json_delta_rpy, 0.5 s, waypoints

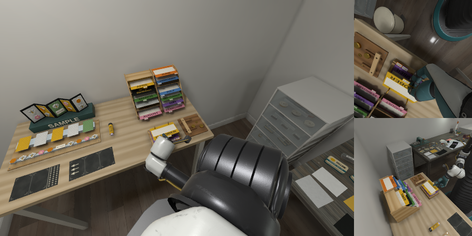R 347 -394 70, 73 -62 -30, -28 13 -95, 0, tips 15 40 124, 24 53 124, 7 52 126, -10 43 56, -22 42 51. Base. Head -55 48. Camera 34 -68 710, 39 -55 -74, -82 -58 0

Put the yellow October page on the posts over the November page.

{"arm": {"position": {"x": 2.3, "y": -0.1, "z": -8.7}, "rotation": {"roll": 3.2, "pitch": 5.9, "yaw": 0.2}, "thumb": {"thumb_x": -0.7, "thumb_y": 13.9, "thumb_z": -5.1}, "index": {"index_x": -1.4, "index_y": -4.9, "index_z": -2.1}, "middle": {"middle_x": -1.4, "middle_y": -6.5, "middle_z": -3.5}, "ring": {"ring_x": -0.1, "ring_y": 0.3, "ring_z": -0.1}, "little": {"little_x": 0.4, "little_y": 0.0, "little_z": -0.1}}, "base": {"forward": 0.1, "left": 0.1, "turn_left": 0.0}}
